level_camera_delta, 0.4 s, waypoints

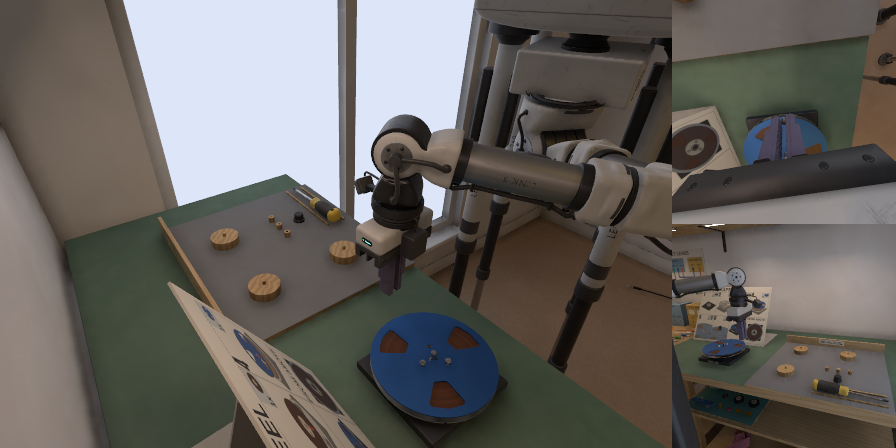R 78 413 463, 0 100 1, 75 0 66, 8. Camera 520, -1 55 84, 100 1 0

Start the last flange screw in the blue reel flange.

R545512437500498500493
